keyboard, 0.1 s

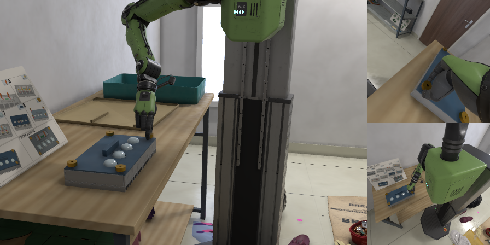R -108 393 1189, 0 100 -1, -6 -1 -100, 11, tips 16 29 125, 15 66 126, 7 44 70, -10 42 62. Base. Camera 461, 0 28 96, 100 -2 0

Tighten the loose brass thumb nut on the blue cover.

> z6
